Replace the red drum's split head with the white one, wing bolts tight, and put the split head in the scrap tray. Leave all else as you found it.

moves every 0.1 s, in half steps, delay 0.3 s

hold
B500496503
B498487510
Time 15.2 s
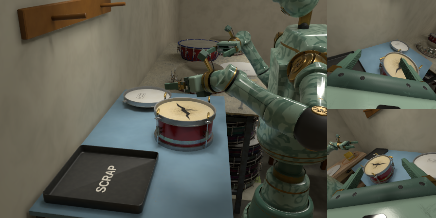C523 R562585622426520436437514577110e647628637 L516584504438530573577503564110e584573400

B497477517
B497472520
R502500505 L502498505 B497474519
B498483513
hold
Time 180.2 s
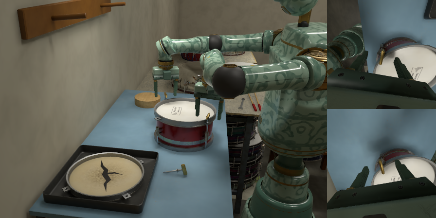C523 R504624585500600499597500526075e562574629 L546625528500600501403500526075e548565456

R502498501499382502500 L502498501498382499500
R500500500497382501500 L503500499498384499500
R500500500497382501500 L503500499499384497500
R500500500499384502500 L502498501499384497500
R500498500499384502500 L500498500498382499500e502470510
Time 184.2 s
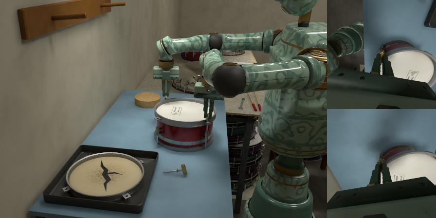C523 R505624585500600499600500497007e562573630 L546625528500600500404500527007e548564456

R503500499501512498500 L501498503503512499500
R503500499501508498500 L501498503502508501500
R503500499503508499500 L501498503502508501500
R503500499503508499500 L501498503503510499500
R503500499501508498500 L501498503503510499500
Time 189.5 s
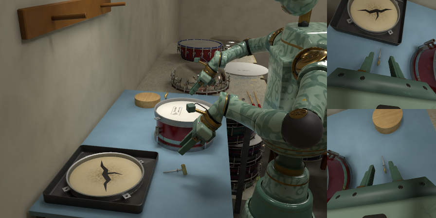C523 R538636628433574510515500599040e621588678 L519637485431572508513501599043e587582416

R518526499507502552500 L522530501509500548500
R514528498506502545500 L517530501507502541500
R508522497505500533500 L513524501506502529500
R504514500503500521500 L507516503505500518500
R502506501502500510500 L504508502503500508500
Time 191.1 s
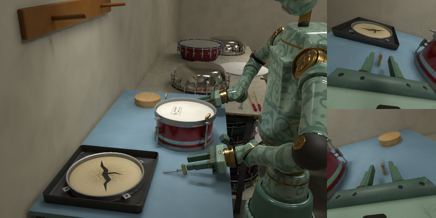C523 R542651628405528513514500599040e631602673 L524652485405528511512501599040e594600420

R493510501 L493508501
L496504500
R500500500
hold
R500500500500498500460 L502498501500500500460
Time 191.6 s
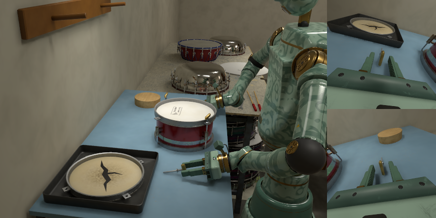C523 R538656629405528513514500599040e629605672 L520657485404528510511501599040e593602422

hold
hold
R500498500
L500498500
R500488500 L500490500
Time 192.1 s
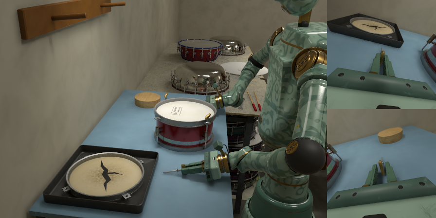C523 R538656629405528512513500599007e629605672 L520657485404528510511501599007e593602422

R500476500 L500478500
R500462500 L502462501
R500454500 L502452501
R502460501e497476512 L501458498
R503472499 L500470500
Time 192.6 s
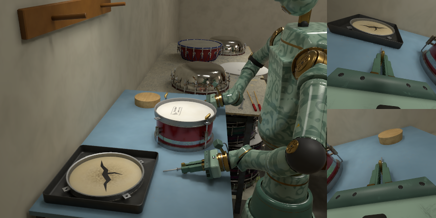C523 R538653629405528512513500599007e629603673 L520655485405528510511501599007e593601421

R500484500
L500496500
hold
hold
R498496499499500493500 L500494500499502493500
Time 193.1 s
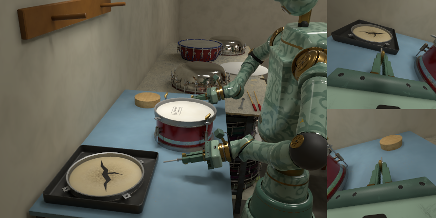C523 R538645629405528512513500599007e629599675 L520646485404528510511501599007e593597419

R496492500497500483500 L496490500499502482500
R495484502497502468500 L491484500497500468500
R494480504494500455500 L491476500494500455500
R493476501493500448500 L493472501493502448500
R494474499492500446500 L494470504494502446500
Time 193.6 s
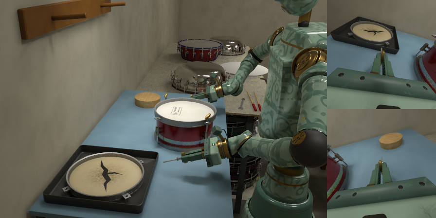C523 R537644629408536512513500599007e628597676 L520645485408537510511500599007e593595418

R496470498492500446500 L494468504495500445500e459460507
R497466497492504446500 L492464507497498446500
R501456487488512450500 L483454517504484449500
R505442476483522457500 L473444525508470453500
R510432465482534463500 L463434536512456459500
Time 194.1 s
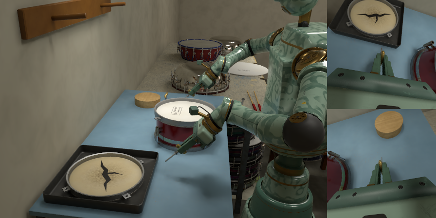C523 R536636629435575509515500599007e621587678 L517637486435576508512500599007e586584417

R510424459483542466500 L457426544513446462500
R512422455482544467500 L456424548514442465500
R514426451481546469500 L456426552513442466500
R520438443484548473500 L463436560513440471500
R525454432488550479500 L473450569513438477500
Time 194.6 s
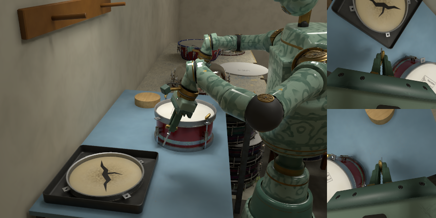C523 R538619620469595507542508590007e602581673 L508620495469595501474490596007e565577430

R531472419492552485500 L482472577510434483500
R535488410492554488500 L487488584506432487500
R538494408493554490500 L490494588504432491500
R538496408495552491500 L490496588506432492500
R530502417494546493500 L493500581506438492500
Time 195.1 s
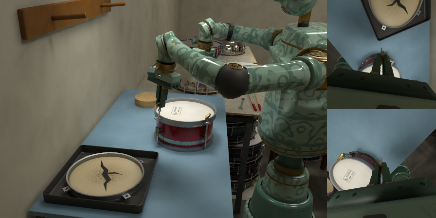C523 R544606602490599502579506561007e585566664 L500607513491600501423492563007e549564453

R522506429494540493500 L498504567505448494500
R511508452495530496500 L500506547503464497500
R504508473499518497500 L502506525501480498500
R500504487 L504504511501490498500
hold
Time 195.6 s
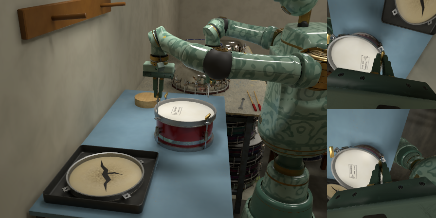C523 R552607579499600499598501521007e572556649 L498607535498600502401498510007e543558476

hold
hold
hold
R503500499 L500502500
R503504497498500499500 L500504500
R503506497 L500506500
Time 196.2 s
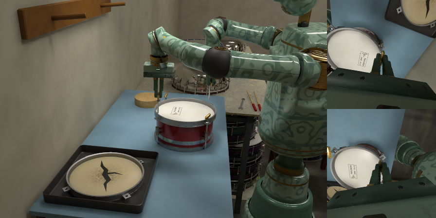C523 R552607577499600499598501518007e571556648 L498608536499600502400499505007e543558478

R502508496 L500508500
R503508495 L501510498
R504508495 L501510498
R504508495 L500508500
R503508497 L500508500
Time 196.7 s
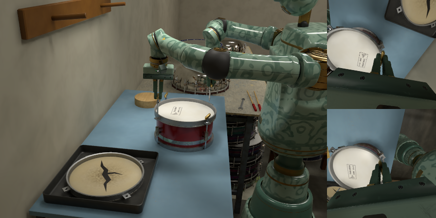C523 R553609577500600499598501518007e571557648 L498610536499600502400499506007e543559478

R503508499 L502508501
R503510499 L502510501
R503510499 L501510498
R503510499 L501510498
R501508498 L502510501
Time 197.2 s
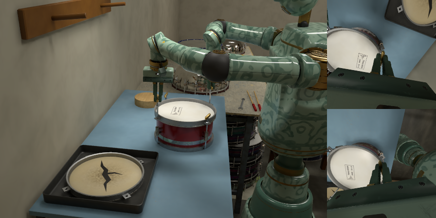C523 R553612576500600499598501518007e571559647 L498613536499600502400499506007e542561478

R501508498 L502510501
R502510501 L500508500
R502510501 L501508498
R500510500 L502510501
R501510498 L502510501
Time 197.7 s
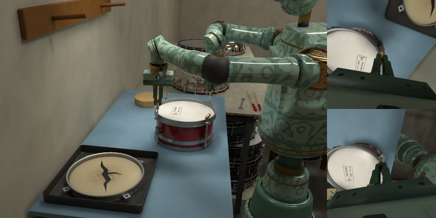C523 R553615576500600499598500518007e570562647 L498616536499600502400499506007e542563478

R503510499 L500510500
R502508501 L501510498
R500510500 L503508499
R501510498498500499500 L502508501
R503510499 L500510500
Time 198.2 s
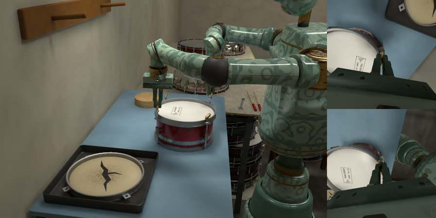C523 R553618576500600499598500518007e570563647 L497619536499600502400499506007e542565478

R502510501 L500510500
R500510500 L503510499
R501508498 L503510499
R503508499 L500510500
R502510501 L500508500
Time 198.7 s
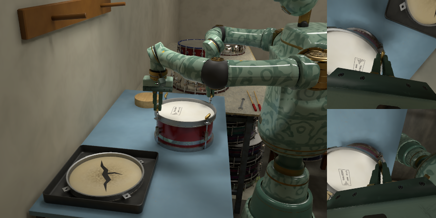C523 R553621576500600498598500518007e571566647 L497622536499600502400499506007e542566478

R502510501 L502508501
R501510498 L502508501
R501508498 L503508499
R501498498 L503498499
hold
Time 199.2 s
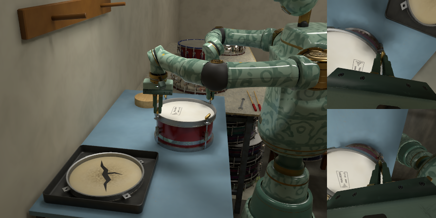C523 R553624576500600498598500518007e571568647 L497625536499600501400499506007e542568478

hold
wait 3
R501500498 L503500499
R501502498500506500500 L503502499500508500500
R501502498500540500500 L503502499500546500500
R501502498501576498500 L503502499501586503500
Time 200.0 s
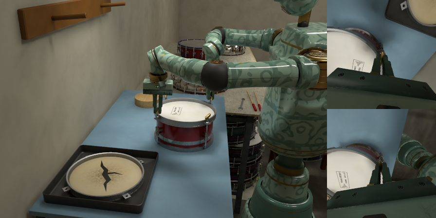C523 R553624576500600498598500518007e571568647 L497625536499600502400499506007e542568477

R501502498501594498500 L502502501500604504500
R501502498503596499500 L502502501498606504500
R501502498503596497500e496476494 L502502501498608504500
R498502499502598496500 L502502501500610504500
R498502499501598498500 L500502500500608504500
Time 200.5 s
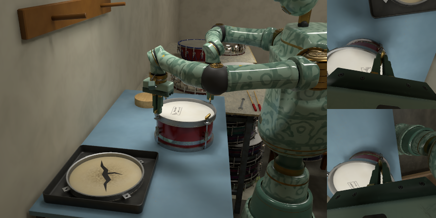C523 R553624576499600498596500472007e571564647 L498625536499600502417498555007e543572478

R498502499503598499500 L500502500500608504500
R498502499501596498500 L500502500500608504500
R497502501501596498500 L500502500500608504500
R499502502502598496500 L500502500500608504500
R499502502502598496500e499476493 L500502500501608503500
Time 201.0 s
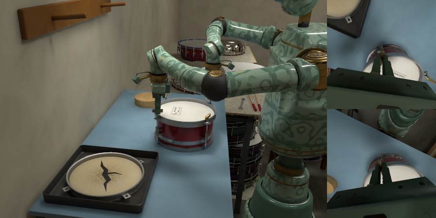C523 R554624576499600498538499407007e570556646 L498625536499600501502499600007e543577479

R499502502501596498500 L500502500501608503500
R498504504503590499540 L500502500501602503540
R498504504503558499540 L500502500501564503540
R498502504501522498540 L500502500502522501540
R502498501500504500520 L502498501502504501520
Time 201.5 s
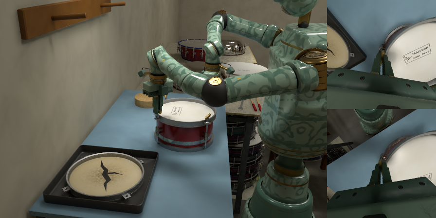C523 R554624575500600498451498413007e571548644 L498625536499600501586500552007e544582480

hold
hold
hold
hold
R500500500500450500515 L500500500499450497515
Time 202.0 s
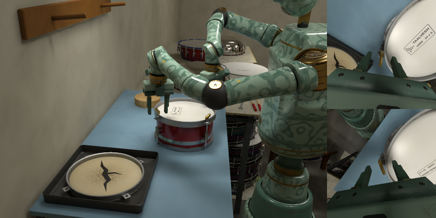C523 R553624576500600498430499428060e571545643 L498625536499600502597501525060e544584480

R501500498497400501500 L500500500499400497500
R500500500497384501500 L500498500501384498500
R500498500497384501500 L502498501501384498500
R501498498499382502500e499544513 L503498499502384496500
R500500500499382502500 L503500499502382496500
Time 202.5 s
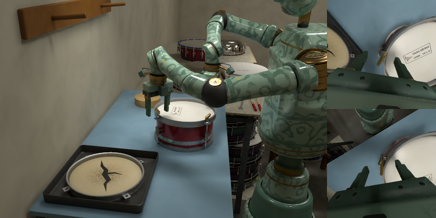C523 R553624576500600498471498404075e570549644 L498625536499600502574500567075e544582480

R500500500497382501500 L500500500502382496500
R500500500497382501500 L500500500502382496500
R500500500499384502500 L503498499502382496500
R501500498499384502500 L503498499502384496500e497470497
R503500499499382502500 L500498500500384496500
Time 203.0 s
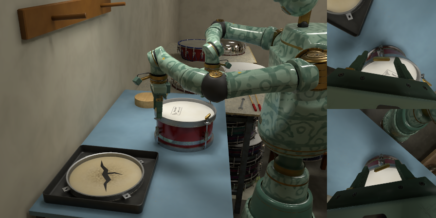C523 R553624576500600498573498432075e570560646 L497625536499600502473498596075e543577478

R503500499499382502500 L500498500500382496500
R500500500497384501500 L502500501501384498500
R500498500497384501500e504540502 L502500501501384498500
R501498498498382504500 L502498501502382496500
R501500498498382504500 L502498501502382496500
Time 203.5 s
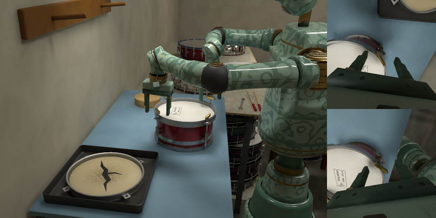C523 R553624576500600499594500535075e570568647 L498625536499600502402499518075e543570478

R500500500499382502500 L503498499502384496500
R500500500499384502500e505540494 L501498498502384496500
R501498498499384502500 L500500500502384496500
R500500500499382502500 L502498501502384496500
R500500500499382502500e507542490 L502498501502382496500e501468507
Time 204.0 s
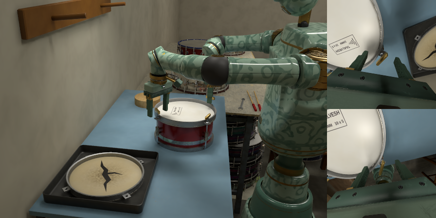C523 R553624576500600498510502600075e571578646 L498625536499600502440501420075e542564477

R501500498499384502500 L501498498502382496500
R501500498499384502500 L501498498500382496500
R500500500499384502500e505524494 L502500501500384496500
R502500501499382502500 L502500501501384498500
R502498501499390502460 L502498501501390498460
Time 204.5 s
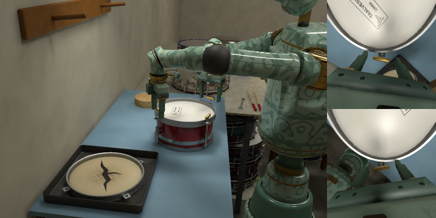C523 R553624576500600498415501553075e573589644 L498625536499600502545502411075e543556479

R501498498499432502460 L503498499501432498460
R501500498500478500460 L501498498500476500460
R500500500500498500465 L500500500500498500465
hold
L502500501
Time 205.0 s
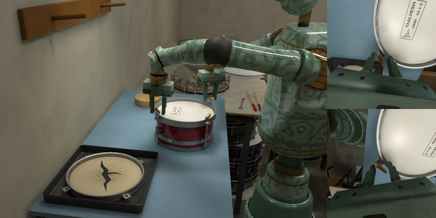C523 R553624576500600498404499470032e574595641 L498625536499600502597502476035e543551482

R498498499500508500500 L502500501500508500500
R500498500500550500500 L502500501499550502500
R500498500500596500500e494472513 L502500501501594503500e498516490
R500498500501616498500 L502500501500614504500
R502500501502618496500 L501500503500618504500
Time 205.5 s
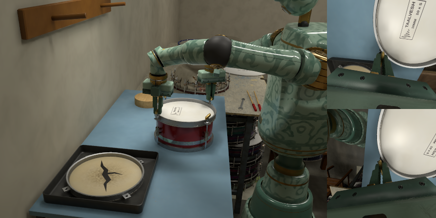C523 R553624576500600498401500485007e574594642 L498625536499600502592501461007e543552481

R502500501502618496500e493460510 L499500502500618504500
R502500501502618496500 L499500502500618504500
R504500502502616496500 L499500502502620505500
R504500502502616496500e493462506 L499500502502620505500
R504500502503618495500 L499500502502618505500
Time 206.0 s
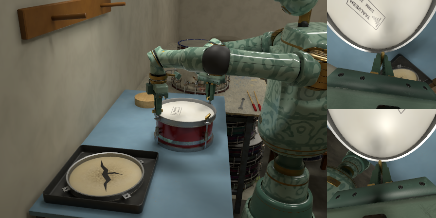C523 R553624576499600498442501582007e572584646 L498625536500600501508501400007e543558479

R504500502503618495500 L498500504502618505500
R504500502502618496500e497466503 L498498504500618504500
R504500502501618498500 L501498503501618503500
R502500501499618497500 L501498503501618503500
R503500499500618496500 L501498503501618503500e500518500
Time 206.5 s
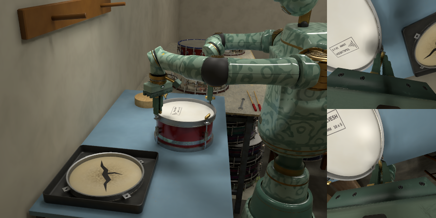C523 R553624576499600499537502593007e571575647 L498625536499600501420500440007e542565478

R502500501502618496500 L503498503500618504500
R502500501501618498500 L503498503500618504500
R502500501503618499500e499470497 L504498502501618503500
R502500501503616499500 L504498502500620504500
R500500500503616497500 L503498503500620504500
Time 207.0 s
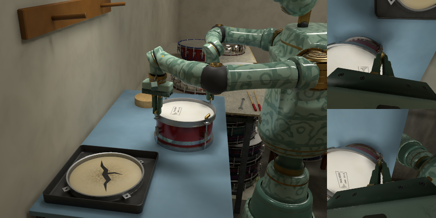C523 R553624576500600498600500496007e570563647 L497625536499600501416499554007e542572478

R500500500502618496500 L503498503500618504500
R500500500501618498500 L503498503500618504500
R499500502503618499500 L504498502503618503500
R499500502503618497500e501470489 L502498501503618503500e504516495
R499500502502618496500 L502498501500618504500
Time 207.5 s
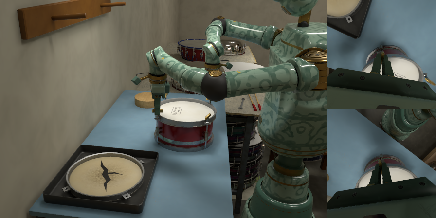C523 R553624576500600498551498414007e570556646 L497625536499600501501499600007e543577479

R501500503501618498500 L500498500500618504500
R501500503503610499540 L500498500501610503540
R501500503503568499540 L498498499501568503540
R502500501501524498535 L500500500501524503535
hold
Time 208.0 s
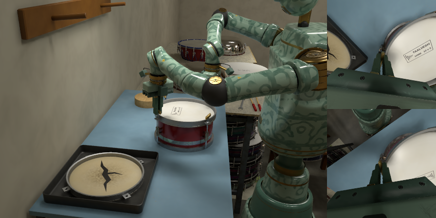C523 R553624576499600498446498416009e571546643 L498625536499600501590500544009e544581480

hold
R500498500
hold
hold
hold
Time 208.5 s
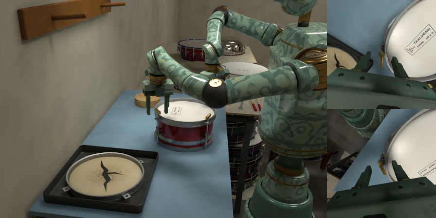C523 R553624576500600498430499428059e571543642 L497625536498600502597501525060e544583480

hold
R501498498499450502516 L500498500501450498515
R501498498497400501500 L500498500502402496500
R502500501497384501500 L502498501502384496500
R500500500497384501500 L502498501502382496500
R501498498499382502500e498540510 L502498501502382496500
R501498498499382502500 L501498498502384496500
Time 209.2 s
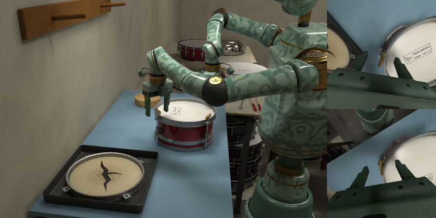C523 R553624576500600498482498402075e571549644 L497625536499600502567499574075e544580479

R502500501499382502500 L503498499500384496500
R502500501497382501500 L502498501500382496500
R500498500497384501500 L500498500501382498500
R500500500499384502500 L501498498501382498500
R501500498499382502500e498540499 L503498499502384496500
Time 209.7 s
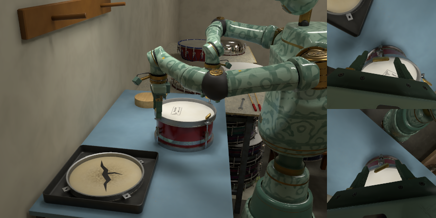C523 R553624576500600498580499440075e571559647 L497625536499600502463498593075e543574478

R501500498499382502500 L502498501502384496500
R500500500499384502500 L502500501502382496500
R500498500499384502500 L500498500502382496500
R503498499497382501500 L502498501502384496500
R501500498497382501500e503544497 L502500501500384496500
